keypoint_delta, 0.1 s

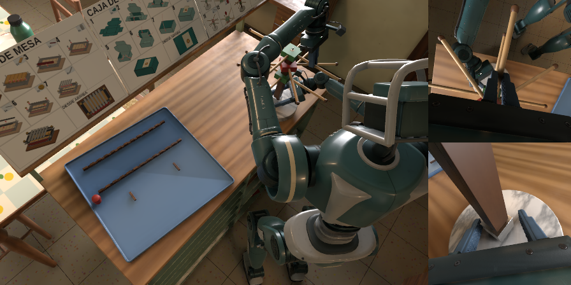R 324 1057 920, -85 52 -7, -8 0 100, 67. L 397 782 857, 22 96 -19, -66 -1 -75, 9. Base. Camera 1916, 4 84 54, 100 -4 0

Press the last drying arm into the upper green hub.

R500521498508511499508511499 L496502506506500507494500494
